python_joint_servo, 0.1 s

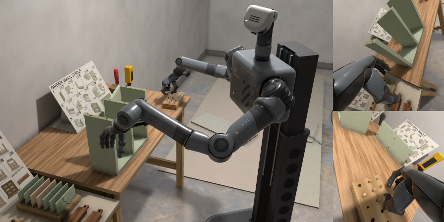R joints -25 44 43 82 76 -66 -46, 279 -709 67, 0 1 -100, 100 -2 0, 7, tips 17 30 108, 25 63 109, 6 44 75, -13 40 67. L joints 54 27 -34 80 59 -73 -30, 695 56 235, 18 11 -98, -37 93 3, 70, tips 17 -3 124, 27 -90 125, 6 -90 125, -16 -90 121. Torso joints 681. Base. Camera 764 1305 1092, -20 -85 -48, -97 23 -1
right.servo_j([-0.445, 0.774, 0.751, 1.435, 1.320, -1.158, -0.803])
right.gripper.move(0.007)
right.move_thumb(0.017, 0.030, 0.108)
right.move_index(0.025, 0.063, 0.109)
right.move_middle(0.006, 0.044, 0.075)
right.move_ring(-0.013, 0.040, 0.067)
left.servo_j([0.947, 0.474, -0.586, 1.390, 1.035, -1.277, -0.527])
left.gripper.move(0.070)
left.move_thumb(0.017, -0.003, 0.124)
left.move_index(0.027, -0.090, 0.125)
left.move_middle(0.006, -0.090, 0.125)
left.move_ring(-0.016, -0.090, 0.121)
torso.move(0.681)
base.move(0.000, 0.000, 0.000)

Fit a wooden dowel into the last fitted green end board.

right.servo_j([-0.444, 0.776, 0.750, 1.425, 1.316, -1.154, -0.807])
right.move_thumb(0.017, 0.029, 0.108)
left.move_index(0.028, -0.090, 0.125)
left.move_middle(0.006, -0.091, 0.125)
left.move_ring(-0.017, -0.090, 0.121)
